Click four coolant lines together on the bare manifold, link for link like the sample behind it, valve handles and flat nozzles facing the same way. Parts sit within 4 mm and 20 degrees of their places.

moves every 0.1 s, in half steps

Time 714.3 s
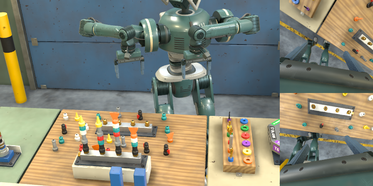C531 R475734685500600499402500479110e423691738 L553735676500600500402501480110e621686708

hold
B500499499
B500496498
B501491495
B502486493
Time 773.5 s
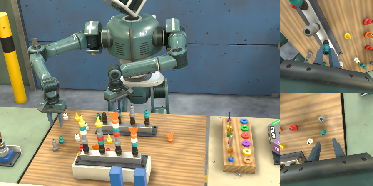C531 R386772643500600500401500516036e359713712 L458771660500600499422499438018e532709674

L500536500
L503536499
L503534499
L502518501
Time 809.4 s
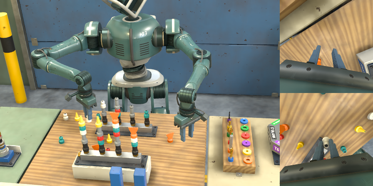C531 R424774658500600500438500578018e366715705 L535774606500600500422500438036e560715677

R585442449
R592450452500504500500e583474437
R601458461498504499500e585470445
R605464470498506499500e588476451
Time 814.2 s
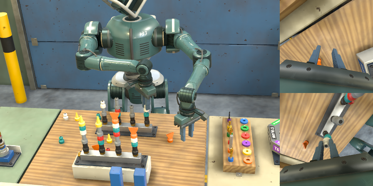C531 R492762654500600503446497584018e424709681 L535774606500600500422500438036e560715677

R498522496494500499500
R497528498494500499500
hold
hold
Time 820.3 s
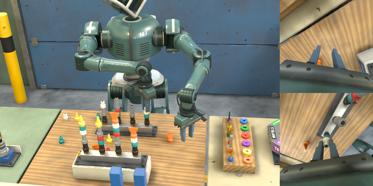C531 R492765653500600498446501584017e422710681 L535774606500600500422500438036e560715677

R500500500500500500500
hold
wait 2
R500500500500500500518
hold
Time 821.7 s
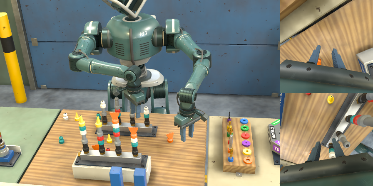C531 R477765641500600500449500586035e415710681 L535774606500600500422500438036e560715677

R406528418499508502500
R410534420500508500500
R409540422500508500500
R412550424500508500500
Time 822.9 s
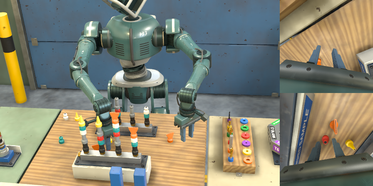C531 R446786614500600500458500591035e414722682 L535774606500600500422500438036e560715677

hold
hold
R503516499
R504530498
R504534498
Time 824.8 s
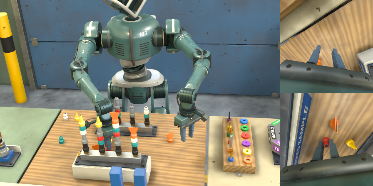C531 R447785615500600500458500591018e415723682 L535774606500600500422500438036e560715677

R522408534
R534408549
R538418561
R545428570
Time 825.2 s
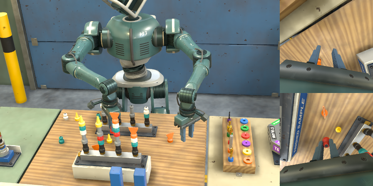C531 R454767626500600499458501591018e406713683 L535774606500600500422500438036e560715677

R549434575
R554442579
R555448580
R558456584
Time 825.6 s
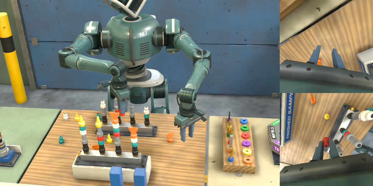C531 R466755642500600499458500591018e403706684 L535774606500600500422500438036e560715677

R556460583
R548470574
R535482555
R521494531
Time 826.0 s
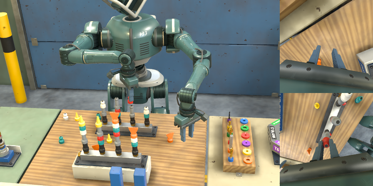C531 R475750656500600500457500590018e405703684 L535774606500600500422500438036e560715677

hold
hold
hold
hold
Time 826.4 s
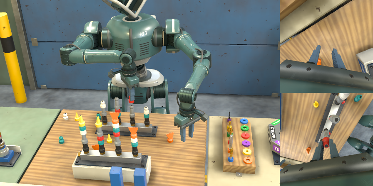C531 R475750657500600500457500590018e406702683 L535774606500600500422500438036e560715677

R498516499500500500490
R497532498
R498538499
R500534500
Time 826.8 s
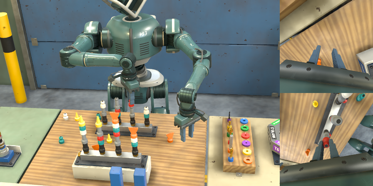C531 R475756656500600500458500591017e405705683 L535774606500600500422500438036e560715677

R500528500
R500524500
R500520500
R500526500
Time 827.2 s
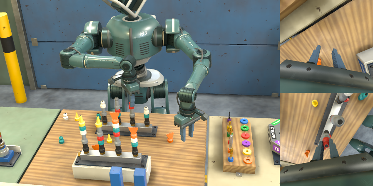C531 R475758656500600499458501591017e405707683 L535774607500600500422500438036e560715677

R500530500
R500534500
R500534500
R500532500
R500516500502500501500
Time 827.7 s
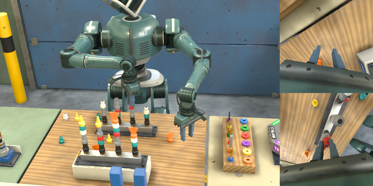C531 R475758656500600499458501591017e405707683 L535774607500600500422500438036e560715677

R498500499
R500496500
hold
hold
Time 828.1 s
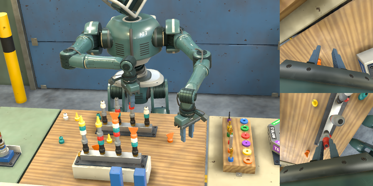C531 R475758656500600500458500591017e405707683 L535774606500600500422500438036e560715677

hold
R500500500
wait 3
R500500500500500500518
hold
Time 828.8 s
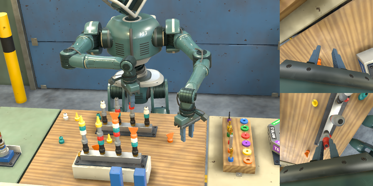C531 R475758656500600500458500591019e405707683 L535774606500600500422500438036e560715677

hold
hold
R500498500
R500474500
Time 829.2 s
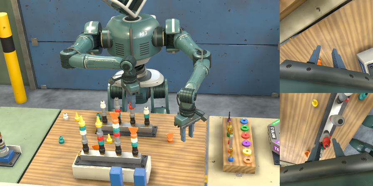C531 R475758656500600500458500591035e405707683 L535774606500600500422500438036e560715677

R496444500
R465428493
R426430485
R392458479
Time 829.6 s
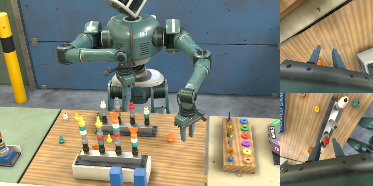C531 R468745655500600500458500591035e400701685 L535774606500600500422500438036e560715677

R375490476
R369518475
R369532475
R374542478
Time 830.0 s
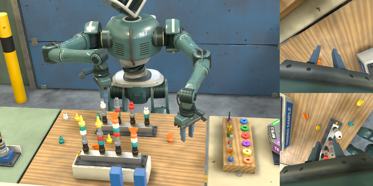C531 R441747650500600500457501591035e381704693 L535774606500600500422500438036e560715677

R377546477
R380554477
R380560477
R383568479
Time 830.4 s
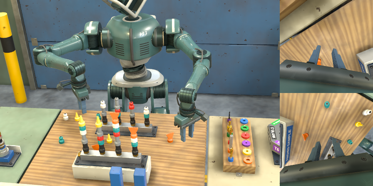C531 R416758645500600500458501591035e368710703 L535774606500600500422500438036e560715677

R389574480
R400584482
R409592482e483530522
R434588487500500500500e492522509
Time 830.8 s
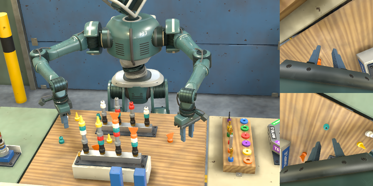C531 R394775641500600500458500591035e362717709 L535774606500600500422500438036e560715677

R460576493e498522503
R485546498
R497516498
R500502500
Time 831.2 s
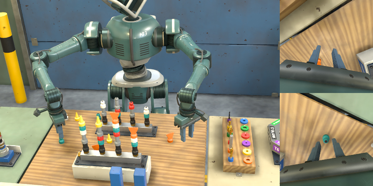C531 R388786641500600500458500591035e361720710 L535774606500600500422500438036e560715677

hold
hold
R501514498
R501530498
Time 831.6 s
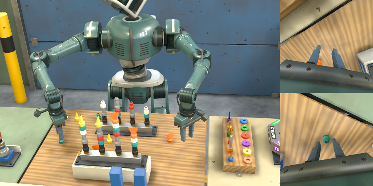C531 R388787640500600500458501591035e362721710 L535774606500600500422500438036e560715677

R502536501
R500526500
R500514500
R500506500
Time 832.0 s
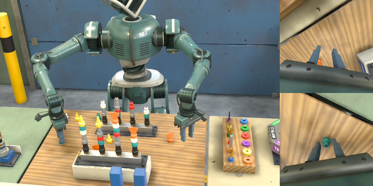C531 R388792640500600500458500591035e362723709 L535774606500600500422500438036e560715677

hold
R500500500500500500480
hold
hold
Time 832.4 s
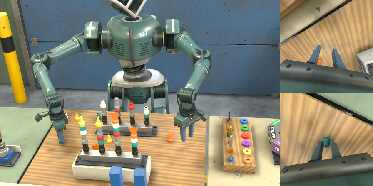C531 R388792640500600500458500591020e362723709 L535774606500600500422500438036e560715677

hold
R500498500
R502480501
R506456501500500500496
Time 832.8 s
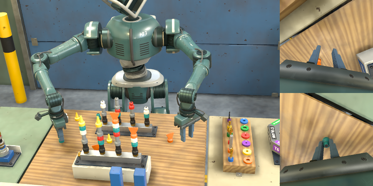C531 R389790640500600500458500591018e362722709 L535774606500600500422500438036e560715677

R516430505
R528414512
R543408518
R555412525
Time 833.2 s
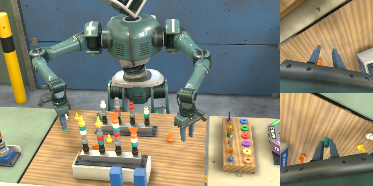C531 R396772643500600499458501591018e361717710 L535774606500600500422500438036e560715677

R565422528
R573428530
R579436532
R582442534
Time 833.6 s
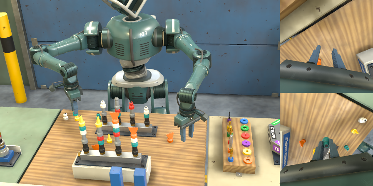C531 R411758650500600499458501591018e363711708 L535774606500600500422500438036e560715677

R586448536e527472474
R587452537e529470473
R589458538e537472468
R589462538
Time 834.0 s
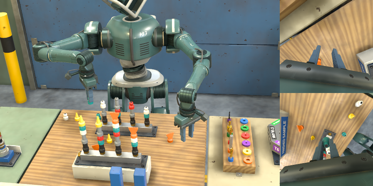C531 R430748658500600500457500591018e369705702 L535774606500600500422500438036e560715677

R580472534
R561482526500500500500
R535492516
R513496505
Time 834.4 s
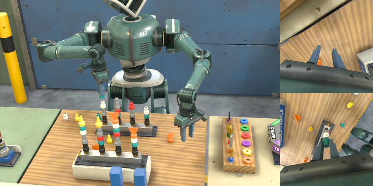C531 R441744662500600500458500591018e376702697 L535774606500600500422500438036e560715677

hold
hold
R501518498500500500490
R503536499
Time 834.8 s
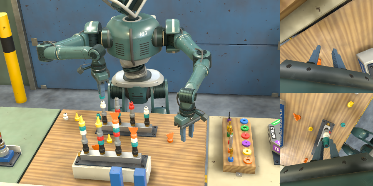C531 R441747662500600500458500591018e376703697 L535774606500600500422500438036e560715677

R500540500
R500532500
R500526500
R500524500
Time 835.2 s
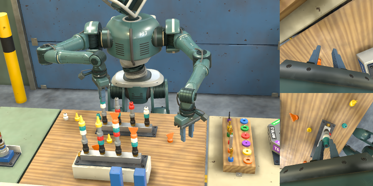C531 R441753662500600500458500591017e375706697 L535774606500600500422500438036e560715677

R500520500
R500524500
R500530500
R500534500
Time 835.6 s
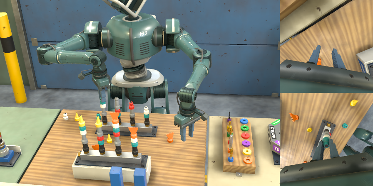C531 R441753662500600499458501591018e375707697 L535774607500600500422500438036e560715677

R500536500
R500532500
R500516500
R500500500
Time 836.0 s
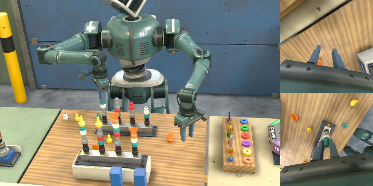C531 R441753662500600499458501591018e375707697 L535774607500600500422500438036e560715677

R500496500
hold
hold
hold
R500500500
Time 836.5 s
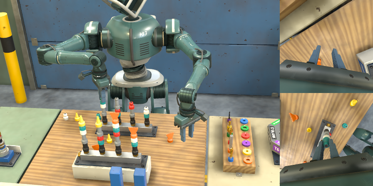C531 R441753662500600500458500591018e375707697 L535774606500600500422500438036e560715677

hold
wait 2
R500500500500500500518
hold
hold
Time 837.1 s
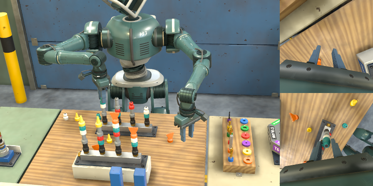C531 R441753662500600499458501591033e375707697 L535774606500600500422500438036e560715677

hold
R500498500
R499472497500502500500
R499438490
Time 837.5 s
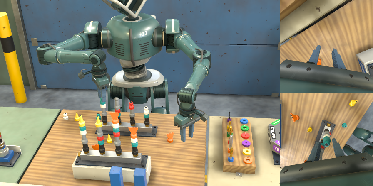C531 R441750662500600499458501591036e375706697 L535774606500600500422500438036e560715677

R491446451500504500500
R483482405502506501500
R478524379502506501500
R479552377500506500500
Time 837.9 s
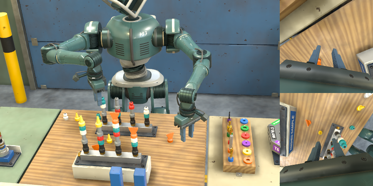C531 R437747642500600501462499592036e382704693 L535774606500600500422500438036e560715677

R480574387500506500500
R483588398497506501500
R484606412497504501500
R487616430497504501500
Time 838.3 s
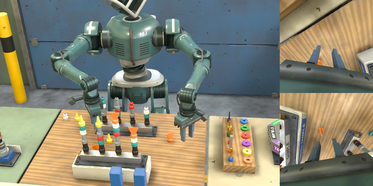C531 R434766622500600501465499594036e393712686 L535774606500600500422500438036e560715677

R492610454497504501500
R496596475497504501500
R497562489
R498528496
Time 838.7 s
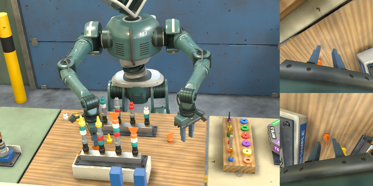C531 R432783617500600500468500595036e400721684 L535774606500600500422500438036e560715677

hold
R502500501500500500500
R500502500
R502520501
R502544501500496500500
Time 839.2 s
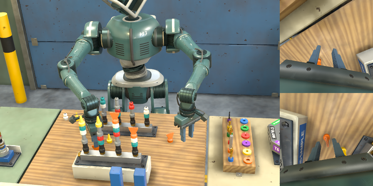C531 R433784617500600500468500595036e400722685 L535774606500600500422500438036e560715677

R501548503
R501534503
R500516500
R500506500
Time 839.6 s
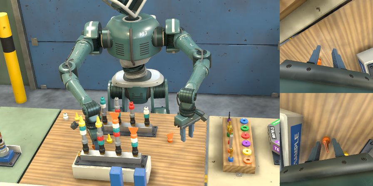C531 R433792618500600500466500594036e401726685 L535774606500600500422500438036e560715677

hold
R500500500500500500473
hold
R500500500
